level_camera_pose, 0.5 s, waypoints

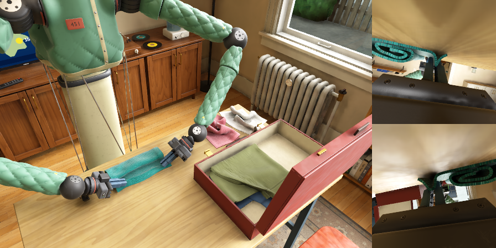R -260 913 733, 74 47 49, -55 0 83, 6. L -94 915 844, -74 46 -49, 56 1 -83, 6. Base. Camera 939, 0 63 78, 100 -1 0
R435728433574547549445500583006 L477729461426546451556501417006 B500500500

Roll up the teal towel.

R435716433578533553444500583001 L477716461421533448556500417008
